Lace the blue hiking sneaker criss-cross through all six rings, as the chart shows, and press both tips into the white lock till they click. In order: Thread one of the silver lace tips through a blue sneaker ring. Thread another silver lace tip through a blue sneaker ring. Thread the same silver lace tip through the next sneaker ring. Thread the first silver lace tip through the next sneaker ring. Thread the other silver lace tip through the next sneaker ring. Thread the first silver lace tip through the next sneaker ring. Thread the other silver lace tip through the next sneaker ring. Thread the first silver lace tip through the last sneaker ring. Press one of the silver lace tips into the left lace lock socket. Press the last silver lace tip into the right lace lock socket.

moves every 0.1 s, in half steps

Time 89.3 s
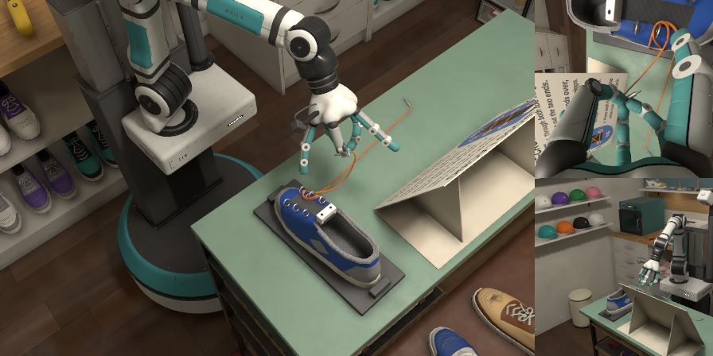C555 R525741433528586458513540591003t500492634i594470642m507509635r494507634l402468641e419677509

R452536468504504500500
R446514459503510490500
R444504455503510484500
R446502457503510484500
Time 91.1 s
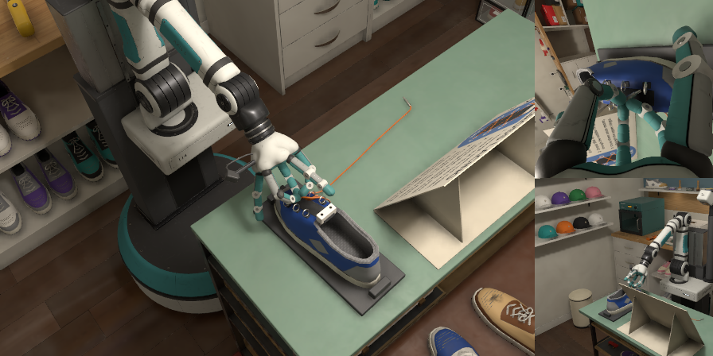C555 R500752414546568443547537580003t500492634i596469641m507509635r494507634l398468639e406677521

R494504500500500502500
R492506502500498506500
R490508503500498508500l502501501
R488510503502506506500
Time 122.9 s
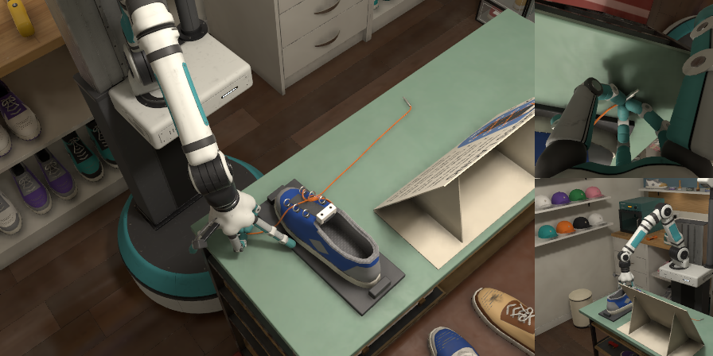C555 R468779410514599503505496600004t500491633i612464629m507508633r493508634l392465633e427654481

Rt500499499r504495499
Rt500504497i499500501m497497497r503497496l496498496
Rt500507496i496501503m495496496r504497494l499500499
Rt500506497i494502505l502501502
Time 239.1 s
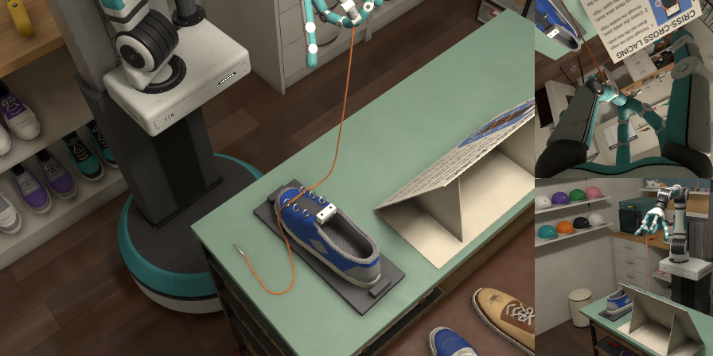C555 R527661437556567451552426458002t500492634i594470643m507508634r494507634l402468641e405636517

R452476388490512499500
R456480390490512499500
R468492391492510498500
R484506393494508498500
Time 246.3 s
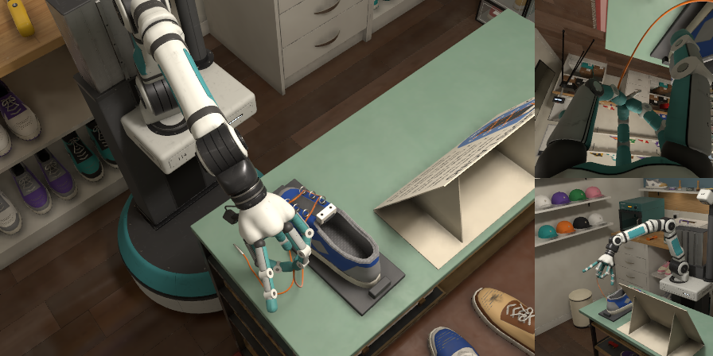C555 R496734364543577453590462519002t500492634i594470643m507508634r494507634l401468641e426680486

R419536488499444550500
R431538512502444548500
R448536533504450544500
R464528538506460534500
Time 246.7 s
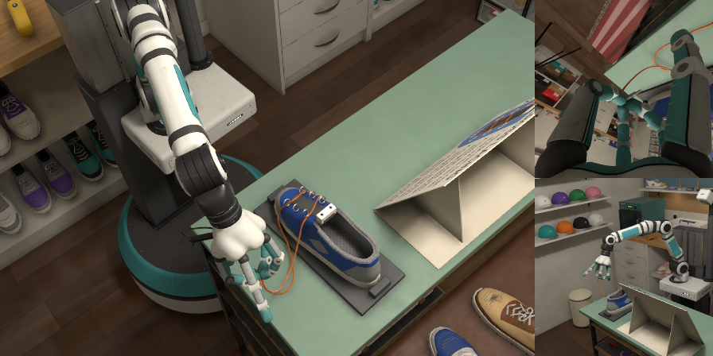C555 R480743367529590469583493556002t500492634i594470643m507508634r494507634l401468641e426681481

R477520529505472522500
R489512517505486512500
hold
hold
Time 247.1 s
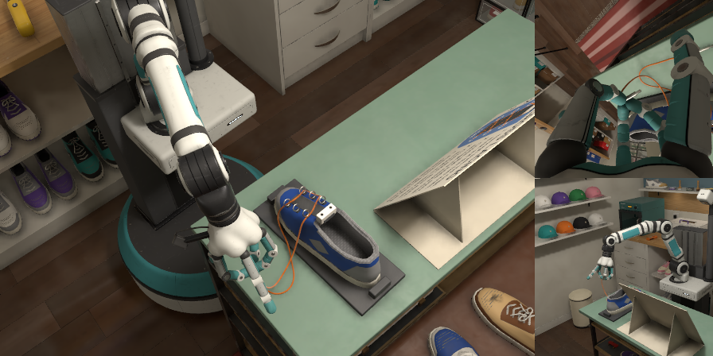C555 R477746371523594475575500566002t500492634i594470643m507508634r494507634l401468641e426682481

hold
hold
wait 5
R500496502
R500488502e500488500
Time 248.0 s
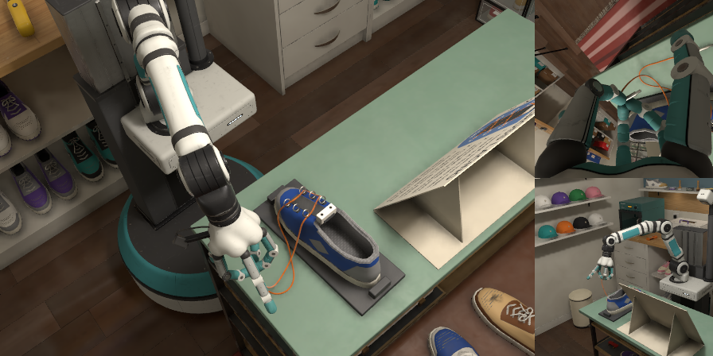C555 R477745371523594475575500566002t500492634i594470643m507508634r494507634l401468641e426682481

R498474500e500474500
R498462500e500462500
R498454502e500458500
R498446502e500458502
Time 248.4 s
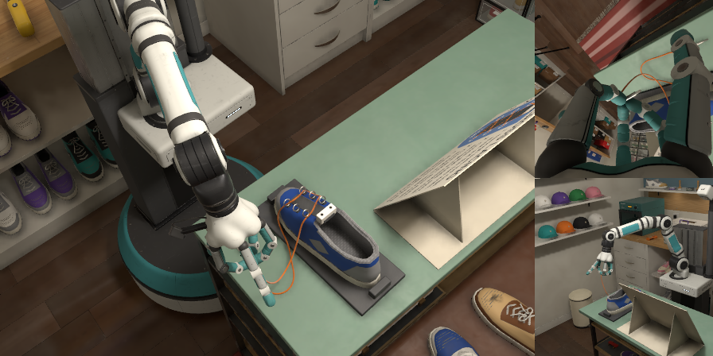C555 R477738371523594475575500566002t500492634i594470643m507508634r494507634l401468641e426674481

R498450500e500460500
R498454500e500460500
R498456500e500460500
R498460502e500460500
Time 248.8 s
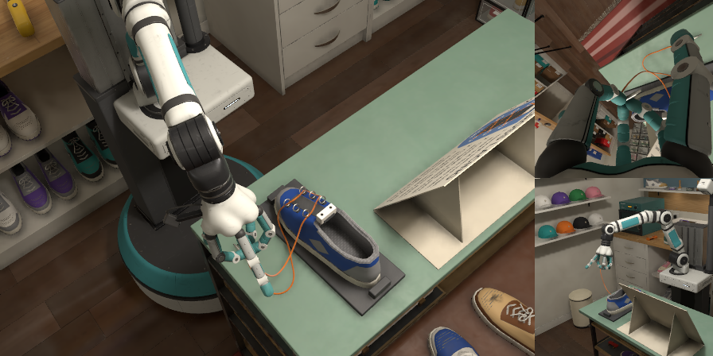C555 R477726371523594475575500566002t500492634i594470643m507508634r494507634l401468641e426665481

R498460502e500460500
R498458502e500460500
R498458500e500460500
R498458500e500460500
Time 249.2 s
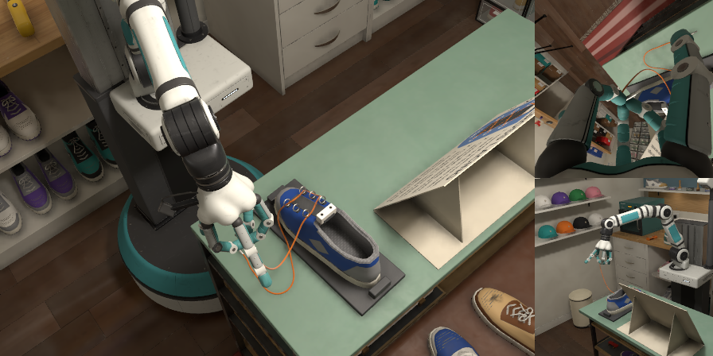C555 R477718371523594475575500566002t500492634i594470643m507508634r494507634l401468641e426656481

R498458500e500460500
R498460502e500460500
R498460502e500460500
R500462502e500460500
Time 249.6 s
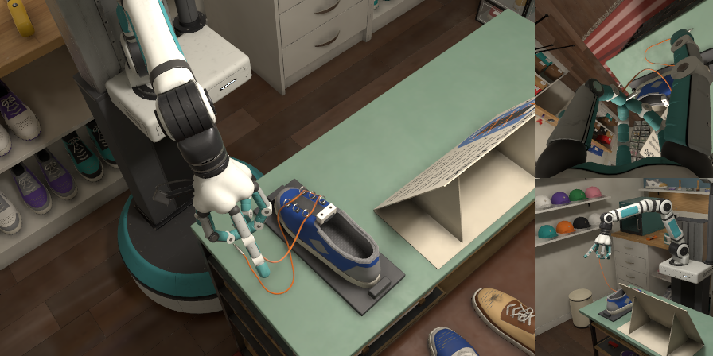C555 R477709371523594475575500566002t500492634i594470643m507508634r494507634l401468640e426647481

R498472502e500460500
R498484500e500476500
R498494500
hold
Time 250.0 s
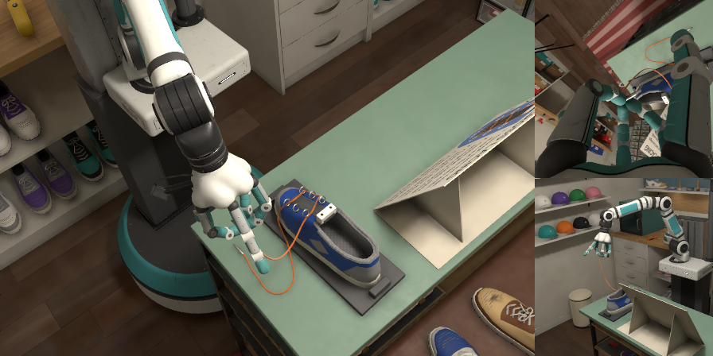C555 R477706371523594475575500566002t500492634i594470643m507508634r494507634l401468640e426642481

hold
hold
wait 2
R484488507494496500500
R467478512488490501500
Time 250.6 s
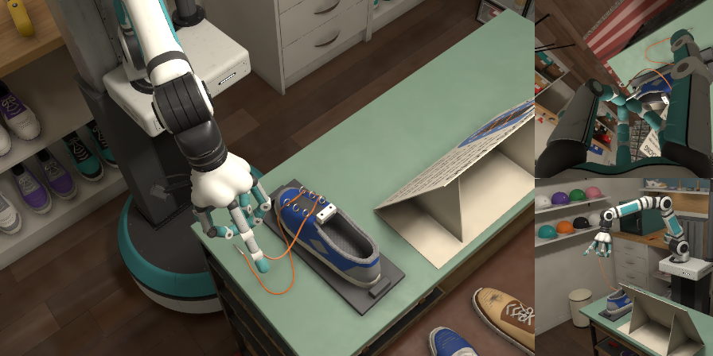C555 R476706371523594474574501567002t500492634i594470643m507508634r494507634l401468640e425641483

R441460521482484501500
R421448526476478503500
R411442531474476505500
R409442531472476505500
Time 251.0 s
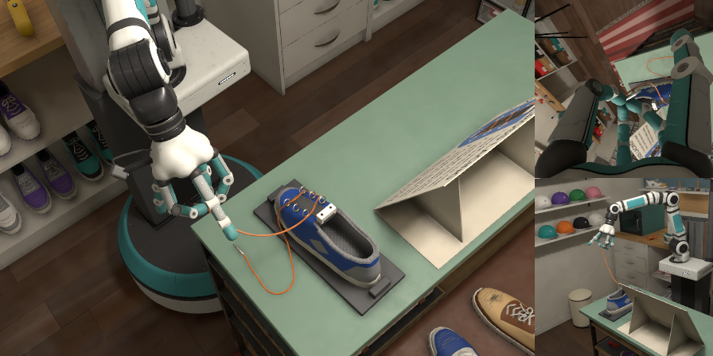C555 R463697375526589464564512575002t500492634i594470643m507508634r494507634l401468640e418637498

R409442529470476508500
R413444529472478507500
R431448518474480507500
R456458498476482507500
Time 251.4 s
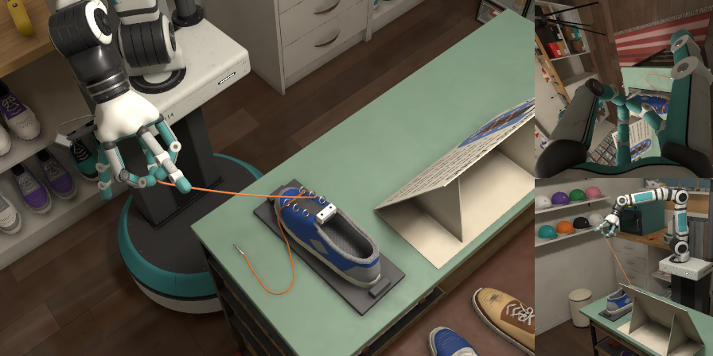C555 R444684381529581450550532581002t500492634i594470643m507508634r494507634l400468640e414636514

R502474470482486503500
R543486444488488499500
R566496428492490496500
R576498424492492494500
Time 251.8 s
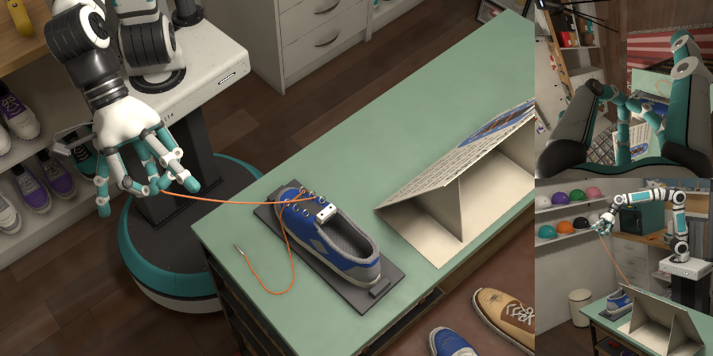C555 R450679370535575443540543581002t500492634i594470643m507508634r494507634l400468640e415636507

R580498428492492494500
R583496438492492494500
R592494453490490497500
R601494471488486497500
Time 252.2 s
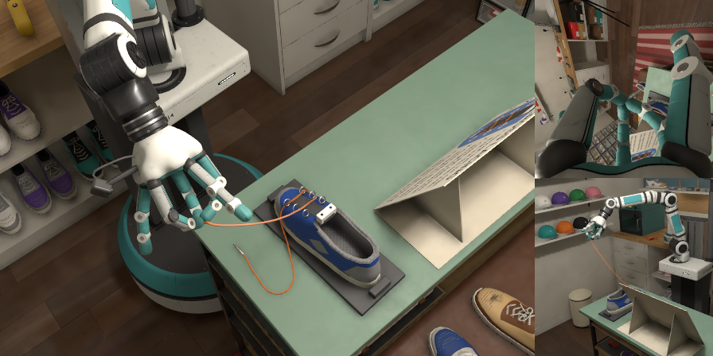C555 R469679356541570442535547581002t500492634i594470643m507508634r494507634l400468640e419638492

R605494483488484499500
R607492486488484499500
R610492488486484499500
R608494490486484501500
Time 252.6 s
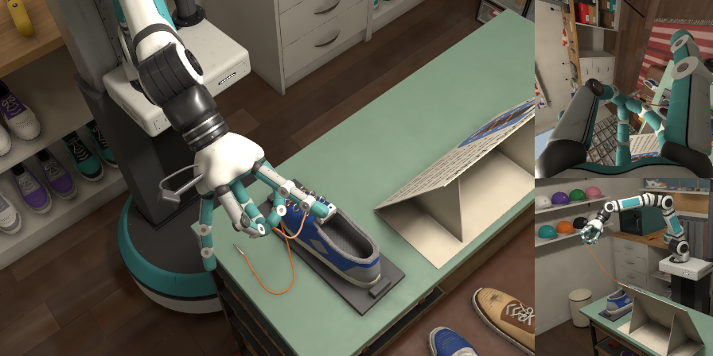C555 R493677352548565441525554580002t500492634i594470643m507508634r494507634l400468640e425641484

R600494499486484505500
R595494509486482507500
R587494522487482511500
R582494530487482517500
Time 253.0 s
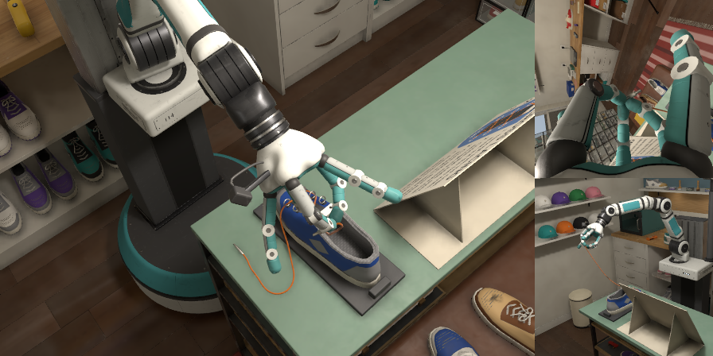C555 R513677353552562441513562577002t500492634i594470643m507508634r494507634l400468640e433644479

R580494534487480519500
R578498534487480517500
R568504529489482517500
R553508521491486514500
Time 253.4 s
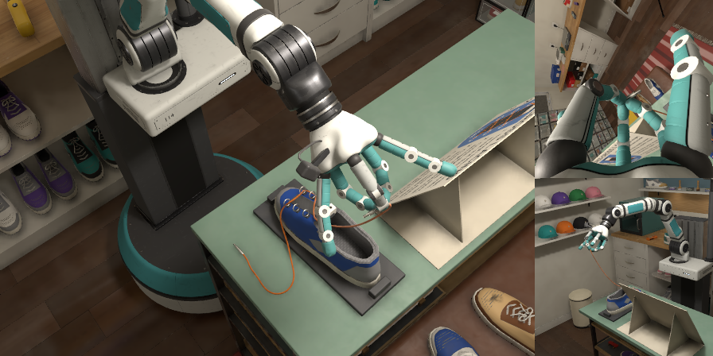C555 R531677360551564443493570571002t500492634i594470643m507508634r494507634l400468640e440647477

R531518510497490512500
R510526501503492510500
R500524496502496508500
R496516494502498506500
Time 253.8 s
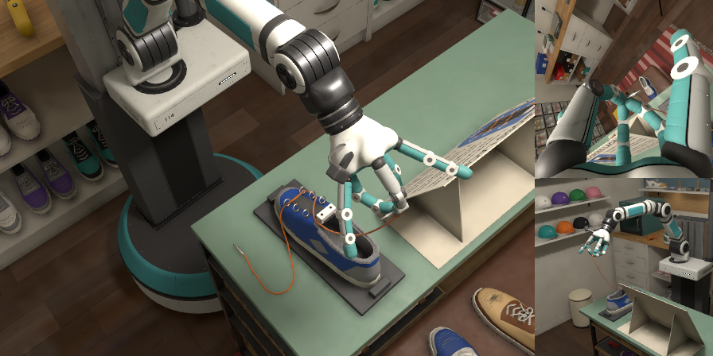C555 R537682361549568445480569569002t500492634i594470643m507508634r494507634l400468640e443649475

hold
R496500500
hold
hold
